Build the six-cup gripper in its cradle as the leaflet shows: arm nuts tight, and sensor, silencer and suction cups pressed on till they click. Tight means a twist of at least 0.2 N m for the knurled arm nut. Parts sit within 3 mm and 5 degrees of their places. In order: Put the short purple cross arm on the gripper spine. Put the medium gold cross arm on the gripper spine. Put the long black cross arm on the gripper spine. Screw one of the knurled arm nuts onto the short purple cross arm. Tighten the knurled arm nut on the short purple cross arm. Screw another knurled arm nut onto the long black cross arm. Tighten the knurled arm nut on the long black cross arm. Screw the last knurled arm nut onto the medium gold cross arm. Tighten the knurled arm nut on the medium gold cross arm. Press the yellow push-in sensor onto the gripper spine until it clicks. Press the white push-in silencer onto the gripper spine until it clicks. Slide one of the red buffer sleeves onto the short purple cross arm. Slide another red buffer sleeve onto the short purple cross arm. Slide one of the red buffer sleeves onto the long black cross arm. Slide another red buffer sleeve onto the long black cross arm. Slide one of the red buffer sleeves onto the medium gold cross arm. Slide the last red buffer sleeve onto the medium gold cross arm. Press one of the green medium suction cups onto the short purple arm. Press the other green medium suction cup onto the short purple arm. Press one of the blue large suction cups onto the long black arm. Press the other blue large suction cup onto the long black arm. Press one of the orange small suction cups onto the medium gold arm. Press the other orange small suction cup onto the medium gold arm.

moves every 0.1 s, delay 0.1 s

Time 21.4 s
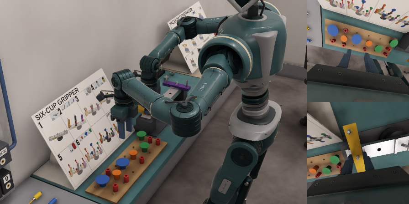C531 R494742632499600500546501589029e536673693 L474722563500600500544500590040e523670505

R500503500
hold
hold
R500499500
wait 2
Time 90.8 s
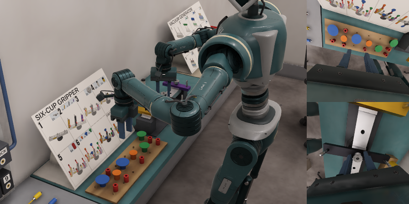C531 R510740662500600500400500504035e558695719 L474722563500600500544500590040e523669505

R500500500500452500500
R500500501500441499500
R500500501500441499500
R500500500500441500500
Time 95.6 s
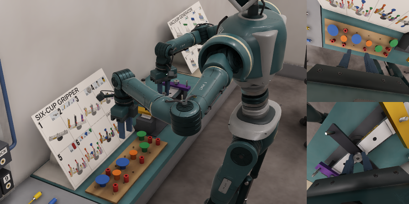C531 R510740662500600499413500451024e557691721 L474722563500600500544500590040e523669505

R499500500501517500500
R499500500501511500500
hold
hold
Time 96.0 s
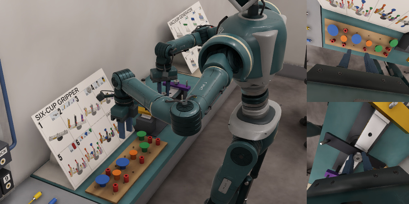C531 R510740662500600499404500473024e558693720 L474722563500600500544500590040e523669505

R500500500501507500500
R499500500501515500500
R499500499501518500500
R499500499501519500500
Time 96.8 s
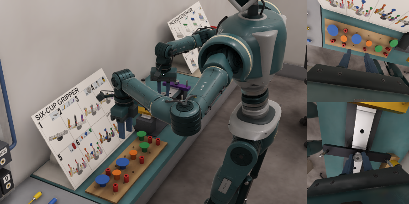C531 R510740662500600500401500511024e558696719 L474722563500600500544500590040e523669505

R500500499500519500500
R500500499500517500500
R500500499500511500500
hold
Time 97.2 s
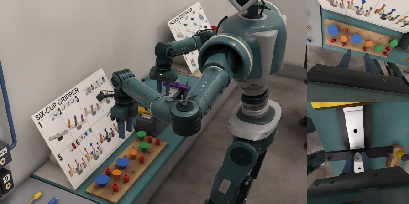C531 R510740662500600500407500537024e559698718 L474722563500600500544500590040e523669505

hold
R500500499500500500511
hold
R500500500
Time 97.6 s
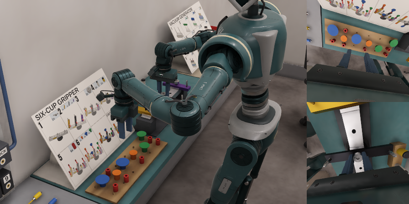C531 R510740662500600500409500541029e559698718 L474722563500600500544500590040e523669505

hold
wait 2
R500500500500478500500
R500500500500456500500
R500500500500446500500
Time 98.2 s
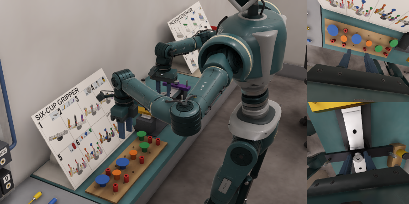C531 R510740662500600500405500531035e559697718 L474722563500600500544500590040e523669505

R500500500500446500500
R500500500500446500500
R500500501500446499500
R500500501500445499500
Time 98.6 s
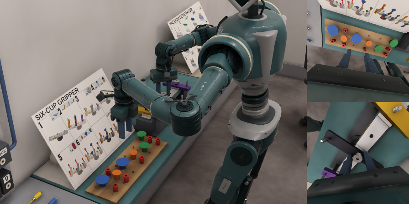C531 R510740662499600500411500455035e557691721 L474722563500600500544500590040e523669505

R499499500500449500465
R500500500500467500500
hold
R500500499
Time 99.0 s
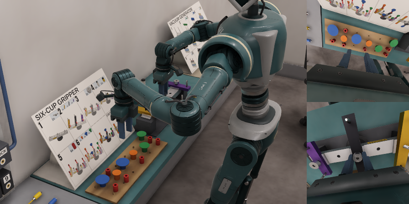C531 R510740662500600500458500409025e555687722 L474722563500600500544500590040e523669505

R500500499499501500500
R500500499499507500500
R500500499500515500500
R500500499500519500500
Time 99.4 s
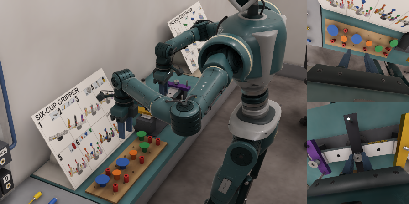C531 R510740662500600500457500410024e556687722 L474722563500600500544500590040e523669505

R500500499500519500500
R500500499500519500500
R500500499500520500500
R500500499500520500500
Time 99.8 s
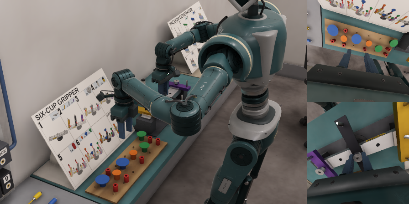C531 R510740662500600500436500424024e556689722 L474722563500600500544500590040e523669505

R500500499500521500500
R500500499500521500500
R500500499500521500500
R499500500500521500500
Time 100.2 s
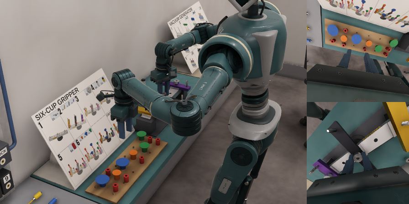C531 R510740662500600500418500442025e557690721 L474722563500600500544500590040e523669505

R499500500500521500500
R499500500500521500500
R499500500500521501500
R499500500500520501500
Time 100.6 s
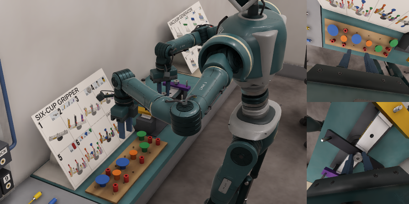C531 R510740662500600500406500467026e557692720 L474722563500600500544500590040e523669505

R500500500500519500500
R500500499500519500500
R500500499501519500500
R500500499501518500500
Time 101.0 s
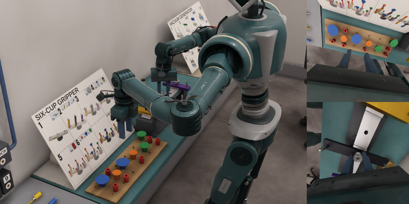C531 R510740662500600500400500494025e558694720 L474722563500600500544500590040e523669505

R500500500500518500500
R500500500500519500500
R500500501500520500500
R500500501500521500500
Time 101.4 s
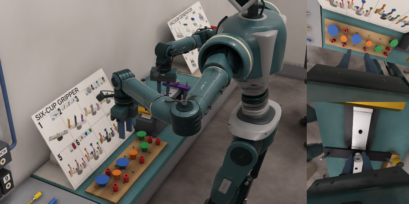C531 R510740662500600500402500519025e558696718 L474722563500600500544500590040e523669505

R500500500500519500500
R500500500500513500500
R500500500
hold
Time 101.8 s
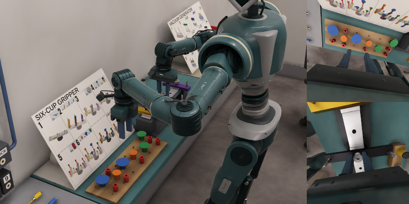C531 R510740662500600500408500540026e559698718 L474722563500600500544500590040e523669505

hold
R500500500500501500513
hold
hold
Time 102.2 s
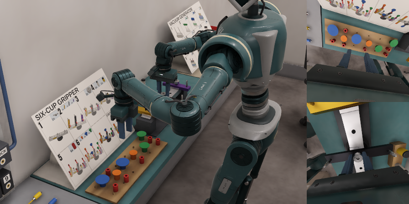C531 R510740662500600500409500542031e559698718 L474722563500600500544500590040e523669505

hold
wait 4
L500501501501499500500
L500503503e499503501
L501504504501498499500e499504501
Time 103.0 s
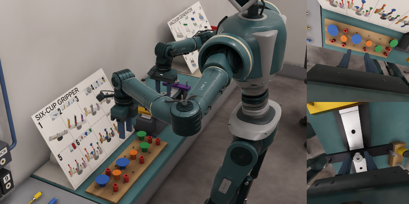C531 R510740662500600500410500543039e559698718 L474722563500600501544500590040e523669505

L501504505502498499500e498503502
L500505506503497499500e498506503
L501506507503497498500e498506502
L501506509503497498500e497507503
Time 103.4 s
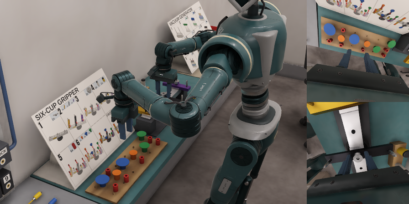C531 R510740662500600500409500543039e559698718 L475724565501600503541497591040e522671506

L501507511503497498500e496508504
L501507513503496498500e495509505
L501508515504496498500
L501508517504497498500
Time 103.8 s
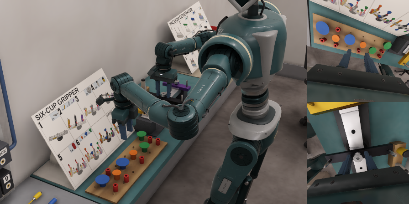C531 R510740662500600500409500543039e559698718 L475727569504600508536492593040e521674507

L501508518504497497500e492508507
L501508519503497497500e490506508
L501508521503497498500e490506508
L501507522503497498500e488505510
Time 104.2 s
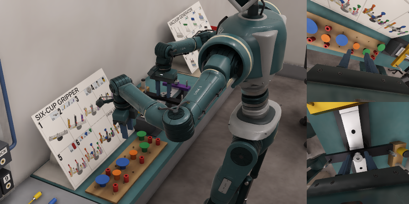C531 R510740662500600500409500543039e559698718 L475731576507599513531486594040e517678510

L501506523503498498500e488505510
L500505523502498498500e486502511
L500505522502498498500e485500512
L500503522501499498500e485499512
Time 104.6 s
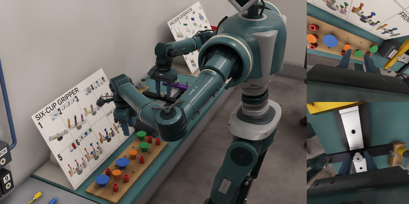C531 R510740662500600500409500543039e559698718 L475733585509598516528482594040e512680514

L500503520500499499500e485497512
L499502519e484495514
L498501517499499500500e485493512
L498500516498499500500e485493513
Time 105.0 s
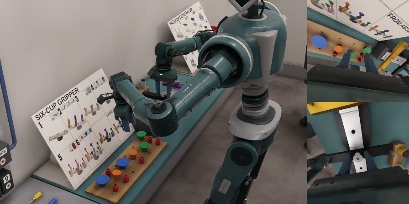C531 R510740662500600500409500543039e559698718 L475735594511598517525481595040e506679519

L497500513497499500500e485490513
L496500511497499501500e486488512
L495499509497498502500e488487510
L494499506497498502500e489486510
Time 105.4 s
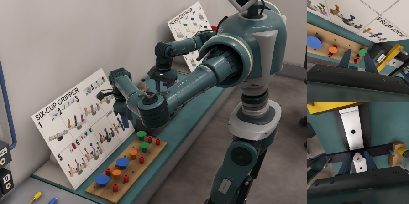C531 R510740662500600500409500543039e559698718 L474735600511598514524484596040e499675525

L493498504496498502500e490485509
L493498502496498503500e491486509
L492498500496498503500e493485506
L492497499496498503500e494487506
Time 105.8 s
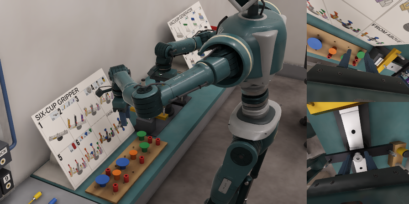C531 R510740662500600500409500543039e559698718 L471734602507599509521490597040e495669529

L492497498496497503500e495487505
L493497497497498503500e496489505
L493497497497498502500e497489503
L494497497497498502500e497489503
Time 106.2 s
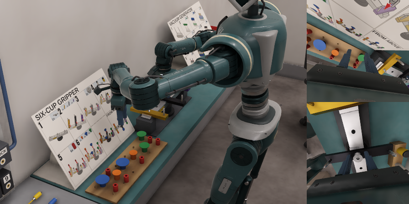C531 R510740662500600500409500543039e559698718 L468733601503600504518496598040e493664531

L495498497e498491502
L496498498499499501500e499494501
L497499498499499501500e499495501
Le500498500
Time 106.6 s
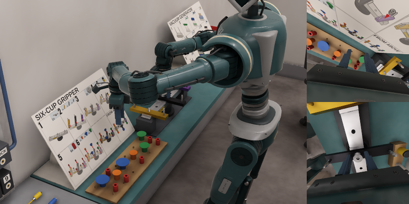C531 R510740662500600500409500543039e559698718 L466732600501600501516499599040e492660532

L500500500
hold
hold
R500492500 L502498506
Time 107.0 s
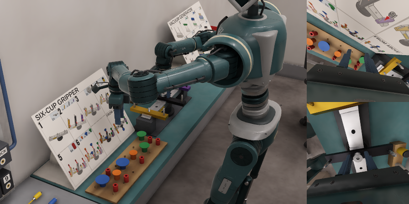C531 R510740662500600500409500543039e559698718 L465732600500600500515500599040e492660532

R501484501500499500500 L505496513
R504480505500494500500 L508494523
R509481512500487500500 L511492532500499501500
R516484523500476500500e513484526 L513489541500496504500
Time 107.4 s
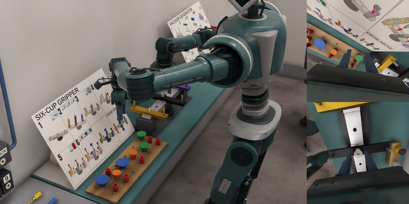C531 R511734663500600500407500537039e558696719 L468730607500600500515500599040e490659536

R524486534500467499500e522476538 L513487546501492508500
R531487543500459499500e532466546 L511487548501487515500
R535488547499454499500e542466546 L509488548501483520500
R537489548499449499500e550473540 L505491548500480522500
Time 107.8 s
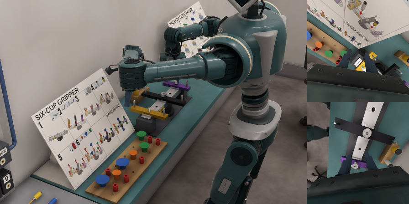C531 R521728678499600500401500488039e567687733 L472725626484599499501501600040e484658550

R537490548499446499500e555479533 L500495546498479522500
R535491547500445499500e557481527 L493502542497482519500
R534491546500445500500e559481521 L488509535498487514500
R534491545500445500500e560480515 L481519527499492508500
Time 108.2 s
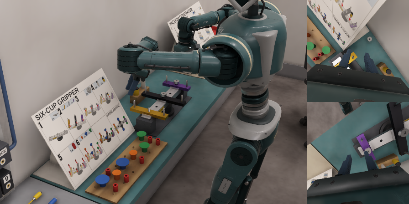C531 R536724698500600500437500422039e589676748 L472724644459590488474501597040e480656577

R533490544500446499500e559480510 L476526522
R532491543500448499500e557481504 L473532516
R532492543500449499500 L471536512
R531494541500450499500 L473537507
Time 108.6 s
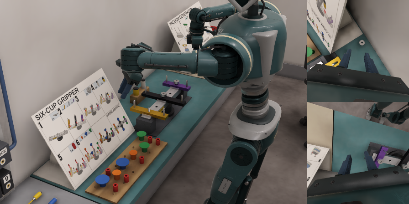C531 R548720715499600500499500400039e614668752 L463733652455588485469500595040e482662589

R528497538499453500500 L476535503
R524501532499457500500 L480530501
R519505526500463500500 L483525500
R513507517500473500500 L487519499
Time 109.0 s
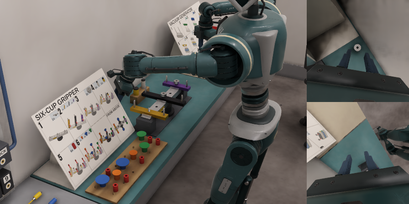C531 R561719732499600499567500426039e633662749 L452748655455588485469500595040e484670594

R508509510500486499500 L491513499
R503508504501495499500 L496507500
R501504501501499500500
hold
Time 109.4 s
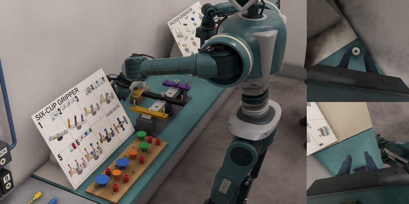C531 R564722736500600500580500439039e638661748 L449753654455588486470500595040e485674595

R500500500 L500500499
hold
hold
hold
L497503497
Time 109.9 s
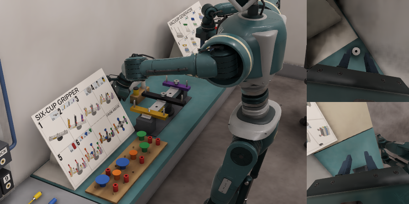C531 R564722736500600500579500439039e638661748 L449753654455588486470500595040e485674595

L494506494
L494511494
L496513496
L499511499500501500500
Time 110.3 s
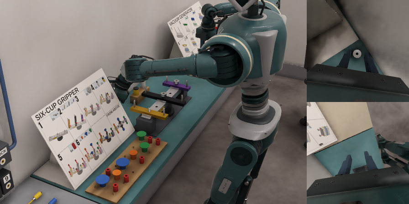C531 R564722736500600500579500439039e638661748 L447756652455588486470500595040e485675594

L500507500
L500505500
L500504500
hold
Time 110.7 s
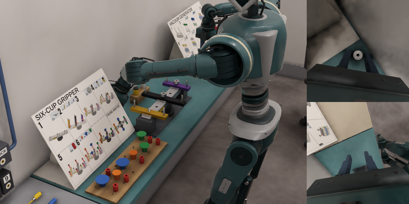C531 R564722736500600500579500439039e638661748 L447759652455588486470500595040e485677594

hold
L500500500500500500460
hold
hold
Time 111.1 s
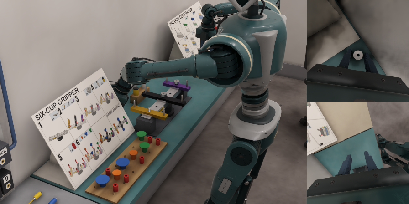C531 R564722736500600500579500439039e638661748 L447760652455588486470500596038e485677595

hold
hold
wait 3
L501493500
L503484501
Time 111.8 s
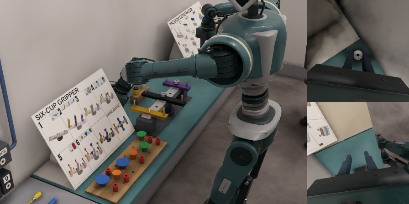C531 R564722736500600500579500439039e638661748 L447760652455588486470500596024e485677595

L508475503
L516470504500498500500
L523467505500489500500
L528467504499478500500
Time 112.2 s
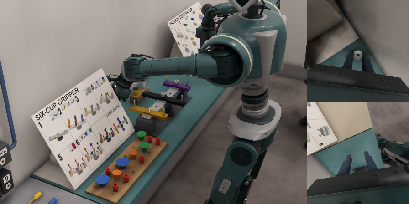C531 R564722736500600500579500439039e638661748 L450751653455588486470500595024e484672593

L533469502499468500500
L535470499499461500500
L537473494500455500500
L539475491500451500500e504492514
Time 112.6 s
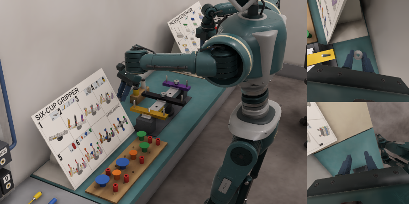C531 R564722736500600500579500439039e638661748 L464738654465588469434500575024e485668599

L541478486499450500500e501479507
L540481483499449500500e498473500
L537488479499449500500e494477488
L532495476499450500500e491487477
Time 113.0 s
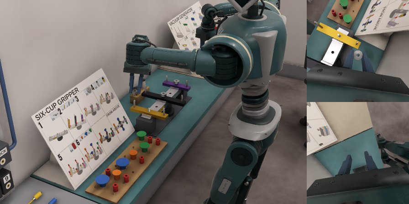C531 R564722736500600500579500439039e638661748 L480728649493588454401499514024e485661602

L525502474500454499500e489498468
L519506476500459499500e490503464
L513508480500467499500
L509508484499476500500
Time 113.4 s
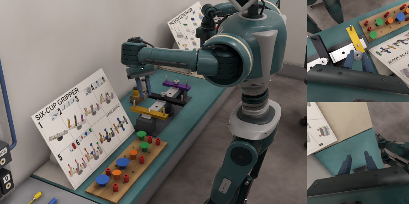C531 R564723736500600500579500439039e638661748 L491728639523588459413500451024e482658590

L505507488500487500500
L503505490
L501503494
hold
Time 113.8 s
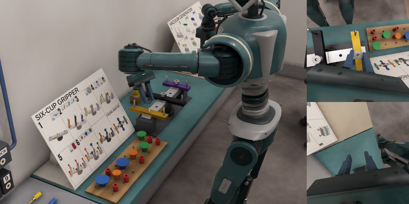C531 R564722736500600500579500439039e638661748 L494731634532588466426500433024e480660582

hold
hold
hold
L500501500
L500503499
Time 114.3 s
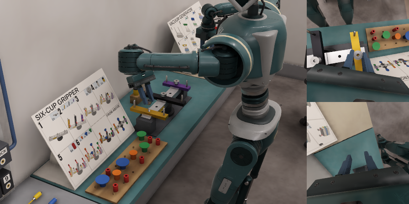C531 R564722736500600500579500439039e638661748 L494731633532588465426500433024e480660581

L501505498
L501505498
L501505498500500501500
L500506499
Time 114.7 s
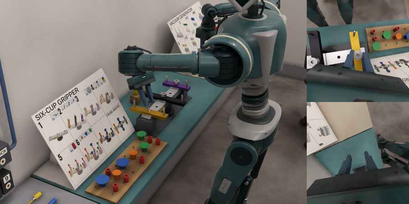C531 R564722736500600500579500439039e638661748 L494733633531588465426500433024e480661581

L500506500
L500506500
L500506500
L500506500
